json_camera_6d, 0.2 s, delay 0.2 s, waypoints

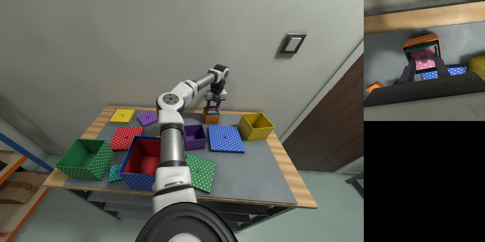R 184 -73 786, -2 74 67, 100 -2 5, 44. Base. Camera 587, 0 -72 -69
{"arm": {"position": [0.184, -0.073, 0.786], "rotation": [-0.055, -0.669, 0.741, 0.998, -0.023, 0.053], "gripper": 0.044}, "base": [0.000, 0.000, 0.000]}

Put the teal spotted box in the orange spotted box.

{"arm": {"position": [0.184, -0.054, 0.804], "rotation": [-0.064, -0.670, 0.739, 0.998, -0.029, 0.059], "gripper": 0.049}, "base": [0.000, 0.000, 0.000]}
